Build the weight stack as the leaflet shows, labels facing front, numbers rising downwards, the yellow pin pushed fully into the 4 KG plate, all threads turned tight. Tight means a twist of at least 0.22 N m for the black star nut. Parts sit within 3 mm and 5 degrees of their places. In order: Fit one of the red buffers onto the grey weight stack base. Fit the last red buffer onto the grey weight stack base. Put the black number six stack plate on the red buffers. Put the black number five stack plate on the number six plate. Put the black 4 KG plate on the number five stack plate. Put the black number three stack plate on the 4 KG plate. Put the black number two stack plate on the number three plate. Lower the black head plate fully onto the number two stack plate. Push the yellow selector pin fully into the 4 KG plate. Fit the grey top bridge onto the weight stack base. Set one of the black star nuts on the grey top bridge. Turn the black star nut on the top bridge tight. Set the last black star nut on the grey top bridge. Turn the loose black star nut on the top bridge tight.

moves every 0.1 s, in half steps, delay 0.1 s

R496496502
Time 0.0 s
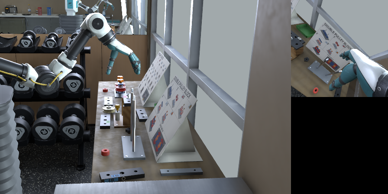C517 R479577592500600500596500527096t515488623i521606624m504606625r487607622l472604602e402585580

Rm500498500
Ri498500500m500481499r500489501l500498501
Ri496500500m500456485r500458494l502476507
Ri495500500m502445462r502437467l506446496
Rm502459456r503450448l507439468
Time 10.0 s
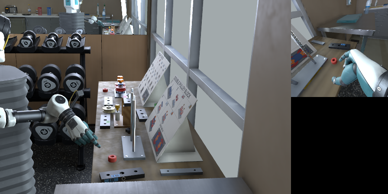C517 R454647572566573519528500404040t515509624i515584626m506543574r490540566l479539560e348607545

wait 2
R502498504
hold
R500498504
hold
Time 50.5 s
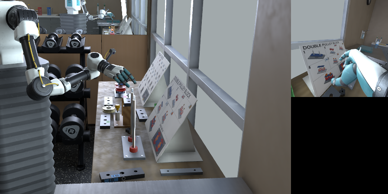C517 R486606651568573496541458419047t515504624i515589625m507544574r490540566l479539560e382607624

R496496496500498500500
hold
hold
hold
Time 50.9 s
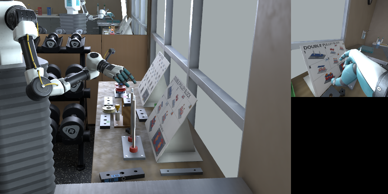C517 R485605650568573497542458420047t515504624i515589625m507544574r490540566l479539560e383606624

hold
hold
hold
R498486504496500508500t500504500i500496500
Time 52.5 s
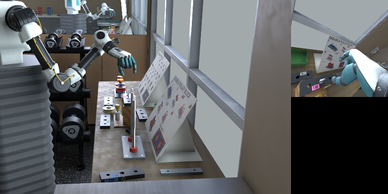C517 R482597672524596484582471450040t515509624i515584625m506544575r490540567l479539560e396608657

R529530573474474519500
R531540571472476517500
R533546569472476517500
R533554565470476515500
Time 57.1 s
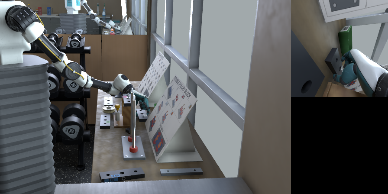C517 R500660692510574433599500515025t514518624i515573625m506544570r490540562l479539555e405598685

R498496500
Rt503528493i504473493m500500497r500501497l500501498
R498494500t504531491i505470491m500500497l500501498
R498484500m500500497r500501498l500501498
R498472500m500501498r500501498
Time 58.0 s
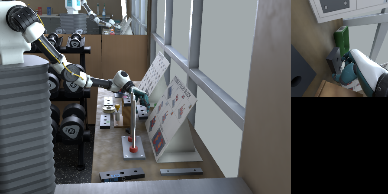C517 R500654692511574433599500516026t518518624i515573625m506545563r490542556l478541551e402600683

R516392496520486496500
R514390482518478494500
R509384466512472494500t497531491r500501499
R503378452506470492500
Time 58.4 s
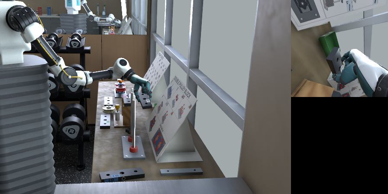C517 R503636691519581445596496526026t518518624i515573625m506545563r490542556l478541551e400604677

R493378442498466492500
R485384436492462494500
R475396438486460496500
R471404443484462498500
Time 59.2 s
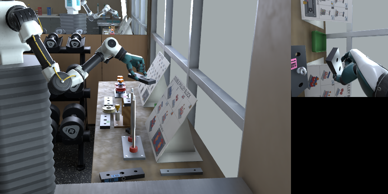C517 R497602672547574452572499569026t516518624i515573625m506545563r490543556l478542551e401604641

R478478504498484504500
R490486504500494502500
Rt498531491
hold
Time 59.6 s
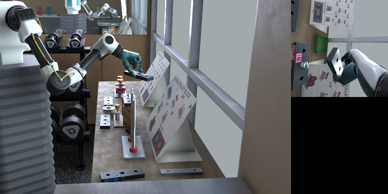C517 R494599672550575456565502576026t516518624i515573625m506545563r490543556l478542551e402601633

hold
B498499500
R494490502 B493495500
B485488500
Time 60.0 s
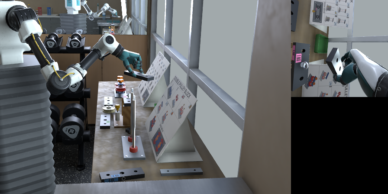C517 R494600672549575456565502576025t514519624i515573625m506545563r490543556l478542551e402601633

B477482500
B470478500
B467476500
B465475500
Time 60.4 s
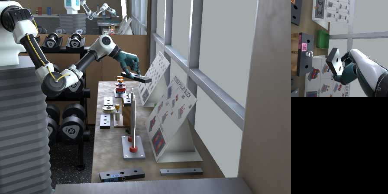C517 R490600659549575456566502576025t514519624i515573625m506545563r490543556l478542551e399601621

R496490508 B467476501
B470478501
B476482500
B482487500
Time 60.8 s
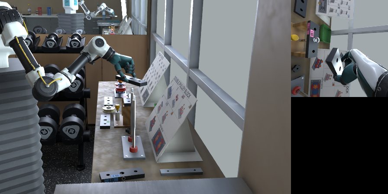C517 R485599644549575456565502576025t514519624i515573625m506545563r490543556l478542551e394602607

B491493500
hold
hold
hold
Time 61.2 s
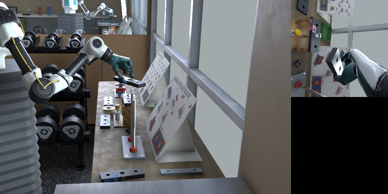C517 R484599640549575456565501576025t514519624i515573625m506545563r490543556l478542551e392602602

hold
hold
hold
hold
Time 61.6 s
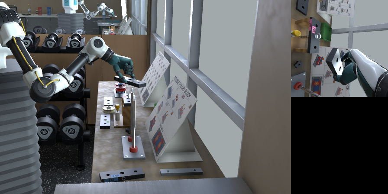C517 R484599640549575456565502576025t514519624i515573625m506545563r490543556l478542551e392601601

hold
hold
R496500502496494504500
R496512500494486510500
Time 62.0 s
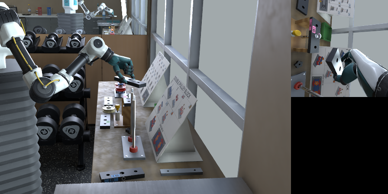C517 R484599640549575456565502576025t514519624i515573625m506545563r490543556l478542551e392601601

R494524496490476516500
R492530494490472520500
R490532494488468522500
R490530494490468522500
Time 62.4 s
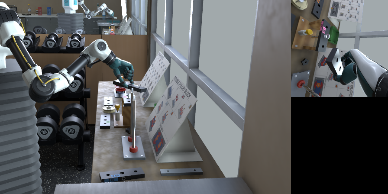C517 R484606639548577458552514584025t514519624i515573625m506545563r490543556l478542551e394599596

R486530494490466522500
R484530490492466522500
R482530488494466522500
R482526486496466520500
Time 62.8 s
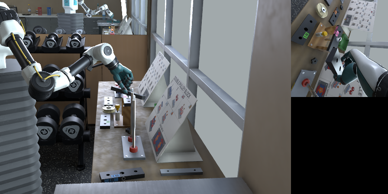C517 R482614638545581463529526592025t513519624i515574625m506545563r490543556l478542551e396593589

R478526484496464520500
R476524484496464520500t502530492i505469490
R476522484498464520500
R474522483502464518500
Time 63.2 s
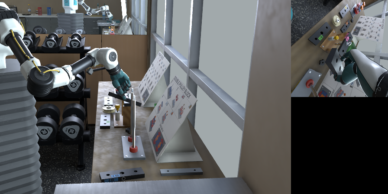C517 R478621634541586471503531595025t513519624i519574626m506545563r490543556l478542551e397586581

R472520481504464518500
R472518479506462516500t504529492i498469489
R470518479508462514500t506529492
R472516481510462512500
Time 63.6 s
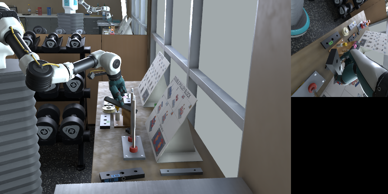C517 R474626631537591483476527593025t512520624i517574625m506545563r490543556l478542551e399579574

R470516481512462510500
R472514483516462508500
R470516483518464504500
R472514485520464502500
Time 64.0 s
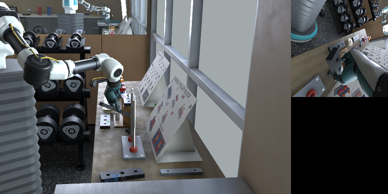C517 R469631628533594500451517586025t516519624i514574625m506545563r490543556l478542551e399572569

R474516485522466498500
R476516488524466496500t499530491
R478516488526468493500
R480516490526470491500
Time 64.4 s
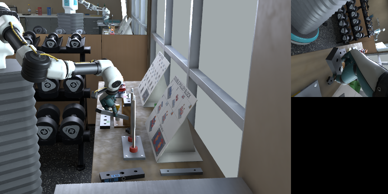C517 R464636626532592521433506574025t516519624i514573625m506545563r490543556l478542551e399568566

R484520490528474487500
R486526492528476485500
R488536490528478483500
R488546490524480480500
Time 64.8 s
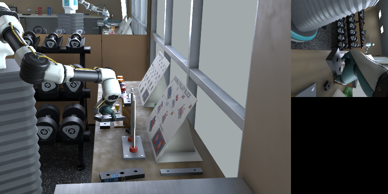C517 R462641625535583544422500562025t516519624i514573625m506545563r490543556l478542551e397569566

R490552492518486484500
R492550496512492488500
R494530500t498531491
R496508500
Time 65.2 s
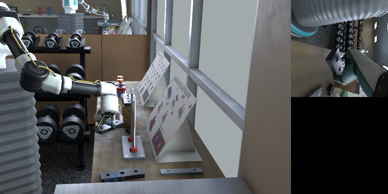C517 R461652624538574556417500556025t516518624i514573625m506545563r490543556l478542551e395578571

hold
hold
hold
hold
hold
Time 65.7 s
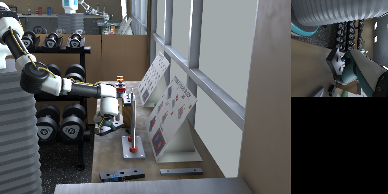C517 R461653624538574556417500556025t515519624i514573625m506545563r490543556l478542551e395580572

R498500500500498498500
R498510500502496496500
R498518500502496496500
R498518500
R498516500500498498500t498530491i506469489
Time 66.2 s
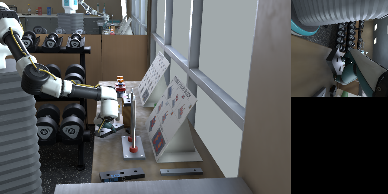C517 R461656624538572558416501554025t515519624i514573625m506545563r490543556l478542551e395582574

R498518502t498523494i505476493
R496512502t499508499i500492499
R496502502t502499500i496501500
Rt502498500i497504500
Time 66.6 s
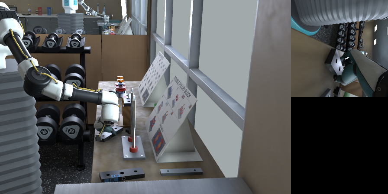C517 R461660624538572559415501553027t513517624i517573625m506545563r490543556l478542551e395585578

Rt500497500i498506500
Rt500487500i499516500m500499505r500499504l500499502
Rt500486500i500516500m500498507l501498505
Rt500492500i501508500m500498508r500498507l500499504
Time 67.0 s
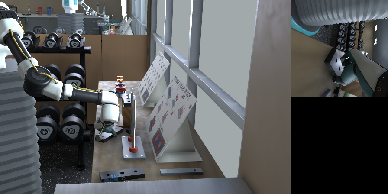C517 R461660624538572558415502553037t515511625i514581625m506544564r490542556l478541552e395586578

Rt500499500m500500506r500500504
Rt500502500m500501504r500500503l500500502
Rm500501503r500500502
Rr500500502
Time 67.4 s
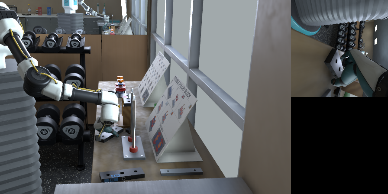C517 R461660624538572558415502553048t515503625i515590625m506543573r490541563l478540556e395586578

Rr500500502l500500502
hold
Rr500499501
Rr500499501l501500501
hold
Rl501499501
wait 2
R500474502
R498448504
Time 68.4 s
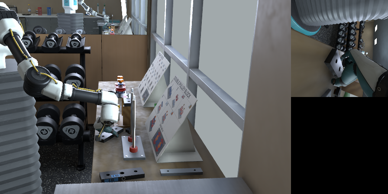C517 R461660624538572558415502553048t515504624i515590625m506544574r490540566l479539560e395586578

R492428518496500506500
R481426534492502514500
R475438548484504522500
R471454551478508524500
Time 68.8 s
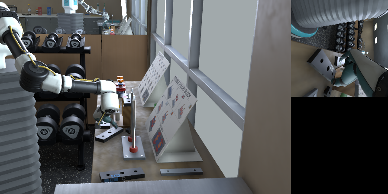C517 R459648628535576555416499554048t515504624i515590625m506544574r490540566l479539560e395578571

R473468549474510523500
R479474542472514521500
R485476534470520519500
R491478526470524515500
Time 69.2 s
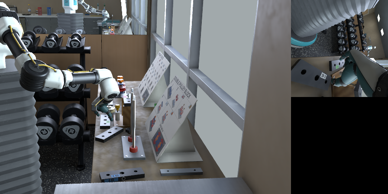C517 R454643635525589538420497560048t515504624i515590625m506544574r490540566l479539560e395578571

R496480520470528511500
R500480518472530509500
R504480514472534507500
R506482510474536505500
